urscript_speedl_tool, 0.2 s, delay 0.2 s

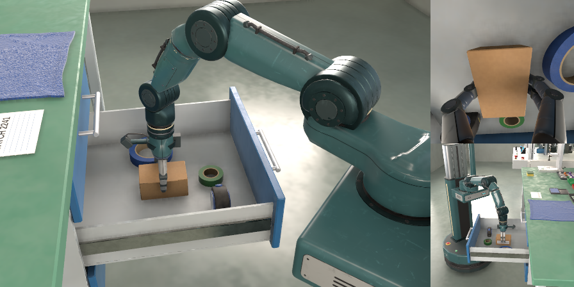R -124 710 841, -4 100 0, -15 0 99, 65, tips 0 -41 122, 10 39 123, -10 39 123. Camera 751, 0 59 81, 100 0 0

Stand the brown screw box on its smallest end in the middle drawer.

speedl(in_tool([0.000, 0.001, -0.002, 0.00, 0.00, 0.00]), a=5)
rq_move(85)
set_thumb([0.000, -0.061, 0.004])
set_index([0.000, 0.058, 0.001])
set_middle([0.000, 0.058, 0.001])
